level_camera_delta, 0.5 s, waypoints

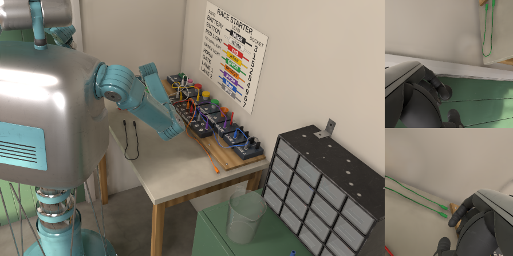R -157 876 1521, -12 98 18, -1 -19 98, 12, tips 18 28 106, 17 66 108, 7 43 74. L -473 699 1403, -49 87 12, -26 -1 -97, 12, tips 18 -28 107, 17 -66 108, 7 -44 74. Base. Camera 994, 5 58 82, 100 -9 0

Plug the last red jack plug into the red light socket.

R454557490483515553501t500500499i500500500m500500500 L500500500500500500501t500500500i500500500m500500500 B500500500
